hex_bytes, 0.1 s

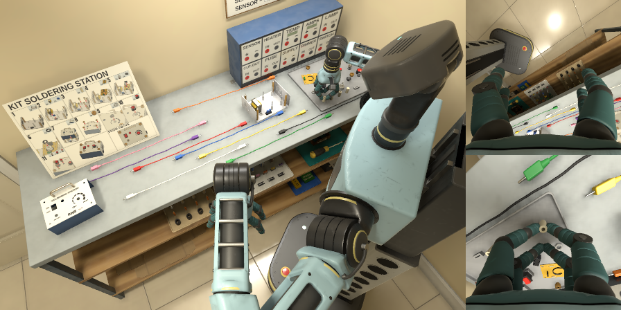R 322 924 883, 0 100 0, -100 0 4, 6, tips 19 -11 130, 19 11 131, -19 6 130, -19 -5 130. L -31 747 283, -1 100 0, -99 -1 14, 112, tips 19 66 131, 19 -66 131, -19 -66 131, -19 66 131. Base. Camera 963, -4 84 54, 100 5 0

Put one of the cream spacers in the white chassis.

80F84571B7EE7EC7C8FFF800800800800800800800800800800800800800800800800800800000800800800800800800800800800800800800800800800
